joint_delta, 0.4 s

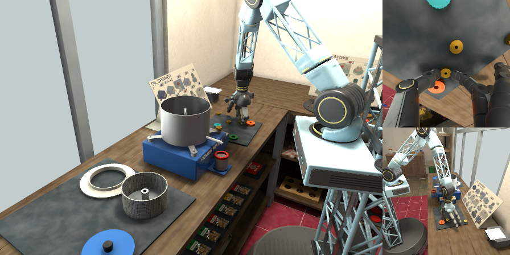R joints 33 42 -25 117 28 24 -13, 390 -487 35, -5 -9 -99, 44 -90 5, 21, tips 0 -25 175, 30 112 167, 0 20 177, -30 112 167. Torso joints 477. Base. Camera 376 1022 755, 17 -87 -46, -98 -20 1

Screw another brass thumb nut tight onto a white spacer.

R462410477534435544469485t500510497i500487508m500487495r500487507 B500500500
